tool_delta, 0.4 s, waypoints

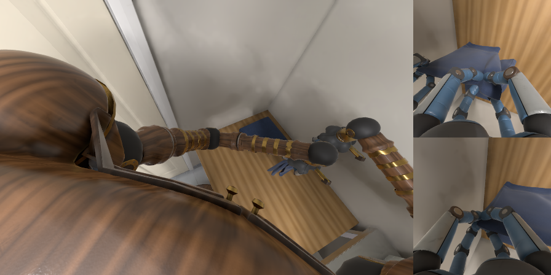R 637 691 303, 30 93 20, -92 23 31, 6, tips 0 -12 174, 11 -4 172, -5 14 174, -12 1 174. L 456 689 208, 30 93 20, -24 28 -93, 15, tips 0 16 173, 14 6 173, 0 -18 175, -15 -3 173. Base. Camera 971, 0 90 45, 100 0 0

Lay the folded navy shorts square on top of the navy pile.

R499499501500500500494t500517487i474504482m504471477r529499478 L500500501500500500486t500485490i474495481m500530479r527503481 B500500500
